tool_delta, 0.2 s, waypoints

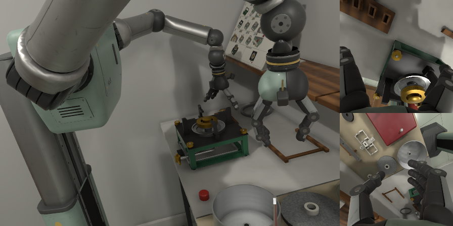R 193 305 517, 0 100 0, -96 -1 28, 51, tips 0 -35 145, 23 33 146, 0 34 147, -23 33 147. L 164 500 1196, 0 100 1, 50 0 -86, 126, tips 0 100 127, 23 -99 132, 0 -102 129, -23 -99 133. Base. Camera 1448, -7 38 92, 99 17 0

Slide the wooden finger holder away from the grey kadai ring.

R500500500500500500501t500500500i500500501m500500500r500500499 L505496503499501490500t500491508i500508503m500512508r500506502 B500500500
